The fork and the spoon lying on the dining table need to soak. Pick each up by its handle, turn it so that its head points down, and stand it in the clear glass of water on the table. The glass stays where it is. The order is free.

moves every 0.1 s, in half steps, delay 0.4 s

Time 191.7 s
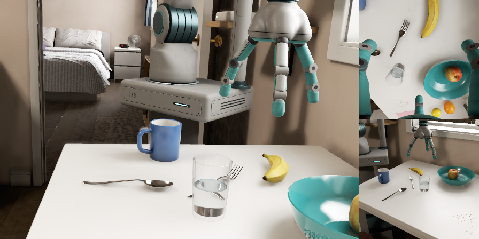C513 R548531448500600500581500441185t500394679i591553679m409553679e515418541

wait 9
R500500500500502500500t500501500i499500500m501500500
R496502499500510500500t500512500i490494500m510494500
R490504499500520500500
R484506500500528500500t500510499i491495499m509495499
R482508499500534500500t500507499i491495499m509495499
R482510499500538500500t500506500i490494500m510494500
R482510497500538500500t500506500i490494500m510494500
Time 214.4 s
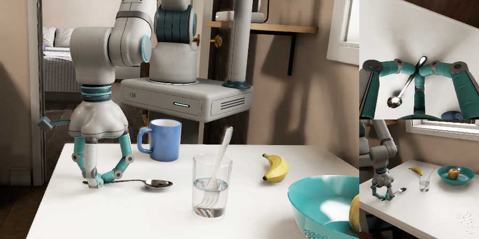C513 R464582449506600499506500600007t500481661i509505661m492506662e487433517

hold
R500496502
R500488502
R500476500
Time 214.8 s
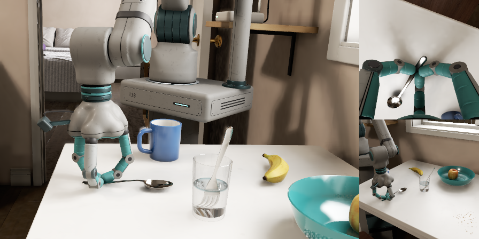C513 R464582449506600499506501600006t500481661i508505661m493505661e487433517

R500466498500498500500
R500460498498490500500
R502456500496480499500
R504448499494472497500
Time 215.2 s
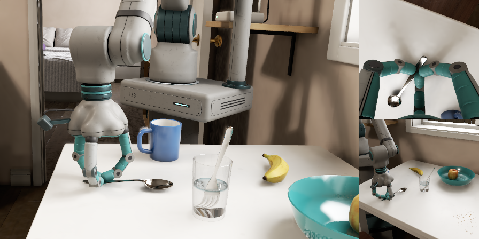C513 R464581449506600499506500600005t500481662i508505661m493505661e487433517

R507440495492466497500
R511438492490464497500
R514438490489464494500
R518440489489464494500
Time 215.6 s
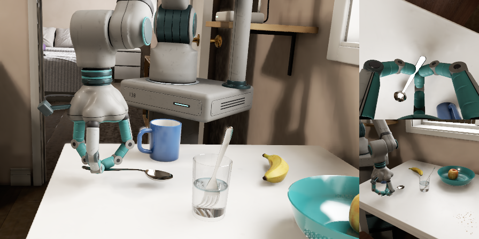C513 R464573449506600498499502600005t500482662i509505661m493505661e488429522

R520442487486464496500
R522448485484464496500
R525450483485466494500
R527450484484468496500
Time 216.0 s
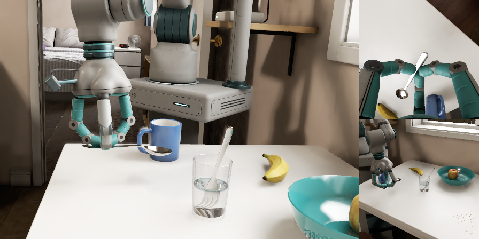C513 R467558447511599492470511595005t500482662i509505661m493505661e490422532

R527452480482468495500
R529454480481468495500
R531458480480468497500
R534458479478468497500
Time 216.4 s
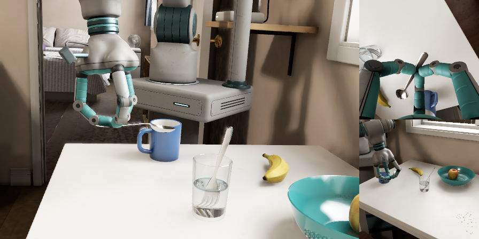C513 R471548443516598485449521583005t500482662i509505661m493505661e490419537

R534462477478468497500
R534462475476470498500
R536464475476470498500
R536468477476472498500
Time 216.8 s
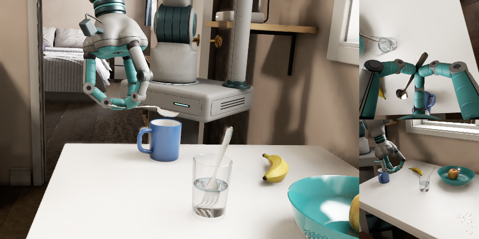C513 R478538439523594476431533565005t500482662i509505661m493505661e492416542

R536470475474472500500
R536472475474472500500
R538474475472474500500
R538476475471474502500
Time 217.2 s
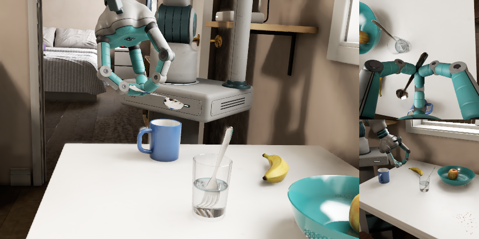C513 R486530433530589466419543540005t500482662i509505661m493505661e493415546

R538478475471474502500
R538480475469476501500
R536482475469478503500
R536484477469478503500
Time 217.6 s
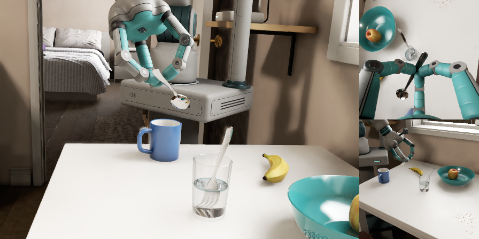C513 R495524427538581455413548513005t500482662i509505661m493505661e493415548

R536488477469478503500
R536490477467480505500
R534490477467482505500
R534492477465482505500
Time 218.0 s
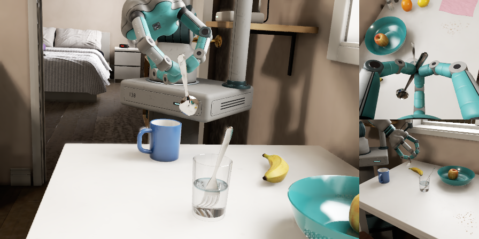C513 R503519421544571446412545487005t500482662i509505661m493505661e493415548

R532496478465482507500
R532498478465484507500
R529500480467486505500
R522502485471488506500
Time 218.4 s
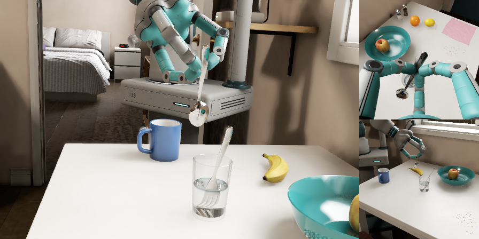C513 R511516416550559437414535464005t500482662i509505661m493505661e493417547

R516502490479492505500
R509500495488496502500
hold
hold
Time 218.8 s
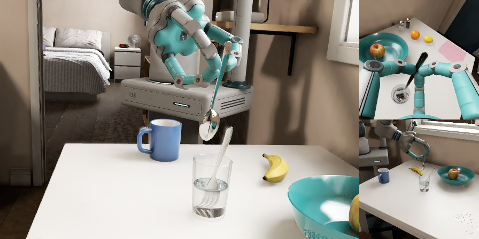C513 R518515411555545430417519447005t500482662i509505661m493505661e492421544

R494520499511504496500
R492542499521506495500
R496554499515504496500
R498556502
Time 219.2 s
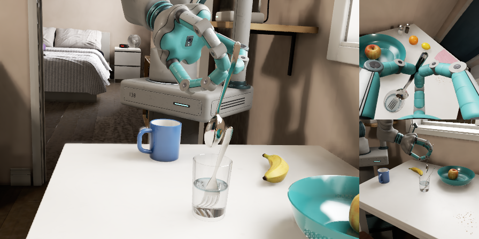C513 R521515409557539428419511442005t500482662i509505661m493505661e492423543

R497564504
R500564502
R500564502
R499556504
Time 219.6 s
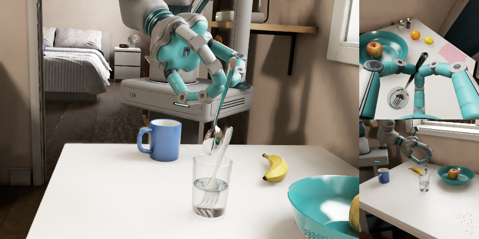C513 R520523409556544430418518446005t500482662i509505661m493505661e492424539

R500540502
R500528502
R500518502
R500514500m504497496
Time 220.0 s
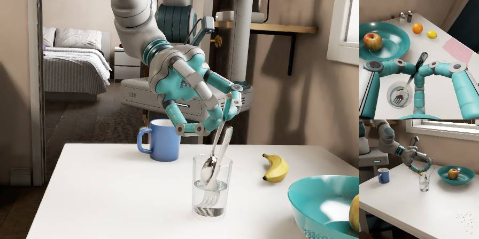C513 R519537409556544430418519446005t500482662i509505661m493505661e490430532

Rt500502498i499500498m500499498
Rt500499498i506503499m493503499
Rt500496499i510506500m488506500
Ri510505501m488506501
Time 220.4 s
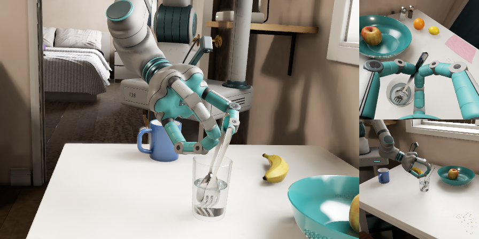C513 R519544410556544430418519446005t500482662i509505661m493505661e489434528

Rm493504501
hold
Ri501501500
hold
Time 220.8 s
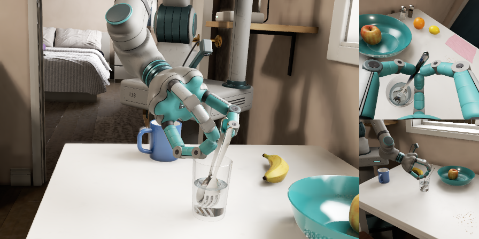C513 R519545410556544430418519446013t500480660i513508660m488507660e489434528

hold
R498498502t500499500i501501500m499501500
R493488509t500488502i511507503m489507503
R487476518t500487503
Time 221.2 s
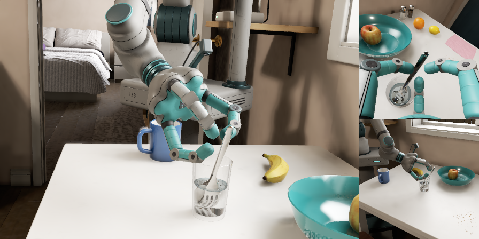C513 R519545410556544430418519446025t500478660i519511661m481511661e489434528

R477458529m491505502
R470442536i504502501
R465428543
R463420547502500500500
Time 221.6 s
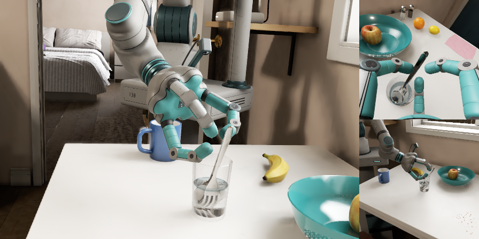C513 R519544410556544430418519446032t500474661i522513661m478513662e489433529

R467426542
R473440532
R485466518
hold
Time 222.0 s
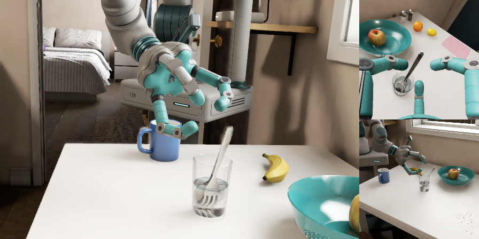C513 R512530419556544430418519446051t500465663i531518664m469518664e489423544

R500500500
hold
hold
hold
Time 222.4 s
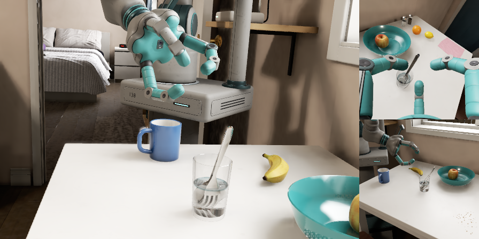C513 R507519425556544430418519446052t500465663i531518664m469518664e490420552

hold
hold
hold
hold
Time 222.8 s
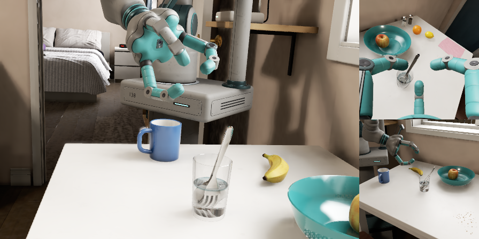C513 R507519425556545430418519446052t500465663i531518664m469518664e490420552

hold
hold
hold
hold
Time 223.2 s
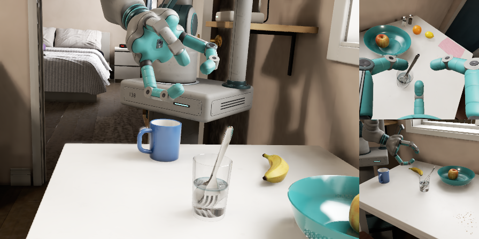C513 R507519425556544430418519446052t500465663i531518664m469518664e490420552

hold
hold
hold
hold
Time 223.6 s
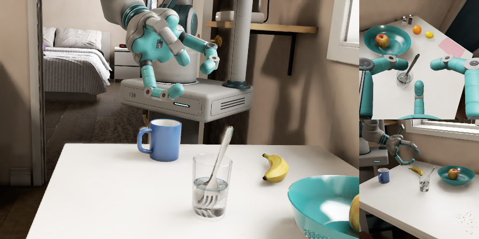C513 R507519425556544430418519446052t500465663i531518664m469518664e490420552

hold
hold
hold
hold
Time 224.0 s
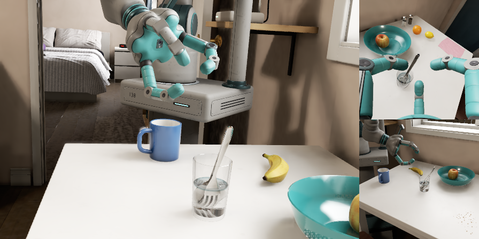C513 R507519425556544430418519446052t500465663i531518664m469518664e490420552

done
